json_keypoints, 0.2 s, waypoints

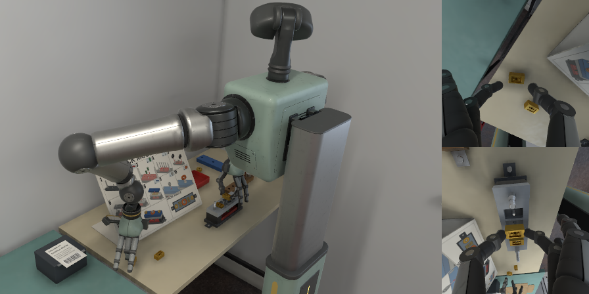R 305 -139 98, -6 24 -97, -99 -10 4, 29, tips 0 -25 145, 23 77 145, 0 22 147, -23 78 145. L 324 326 52, -2 3 -100, 59 -81 -3, 43, tips 0 31 145, 23 -102 129, 0 -30 147, -23 -102 129. Base. Camera -600 1012 1018, 58 -69 -44, -74 -67 8
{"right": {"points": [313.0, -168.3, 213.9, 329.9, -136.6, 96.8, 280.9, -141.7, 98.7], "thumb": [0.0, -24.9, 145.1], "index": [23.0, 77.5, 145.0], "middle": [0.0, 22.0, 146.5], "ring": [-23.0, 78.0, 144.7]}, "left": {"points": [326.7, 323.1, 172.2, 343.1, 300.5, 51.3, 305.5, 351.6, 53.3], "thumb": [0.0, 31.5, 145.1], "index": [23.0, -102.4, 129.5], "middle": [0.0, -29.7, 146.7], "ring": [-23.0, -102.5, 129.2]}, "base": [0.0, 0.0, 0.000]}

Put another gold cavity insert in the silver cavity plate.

{"right": {"points": [310.9, -168.2, 212.5, 320.7, -137.6, 95.6, 286.4, -141.0, 96.9], "thumb": [0.0, -17.3, 143.1], "index": [23.0, 78.0, 145.2], "middle": [0.0, 10.6, 143.3], "ring": [-23.0, 77.9, 144.8]}, "left": {"points": [326.9, 323.1, 172.2, 343.3, 300.5, 51.3, 305.7, 351.6, 53.3], "thumb": [0.0, 31.2, 145.1], "index": [23.0, -102.0, 130.1]}, "base": [-0.1, -0.1, 0.000]}
